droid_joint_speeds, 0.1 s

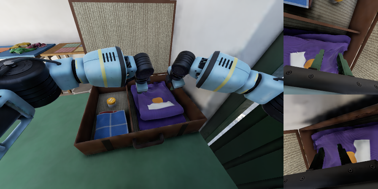R joints 120 31 -86 87 62 -80 -44, 672 -175 956, 52 -7 -85, -84 -22 -49, 37. L joints 128 8 -98 78 71 -80 -6, 640 15 953, 48 9 -87, 85 18 49, 37. Torso joints 377. Base. Head 0 41. Camera 209 0 1286, 75 0 -66, 0 -100 0

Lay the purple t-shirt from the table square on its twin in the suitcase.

[0.01, 0.19, 0.00, 0.51, 0.14, -0.34, 0.33, 0.66, -0.02, -0.01, 0.10, 0.33, 0.22, -0.18, 0.28, 0.66, -0.019, 0.000, 0.000, 0.00, 0.00, 0.00]
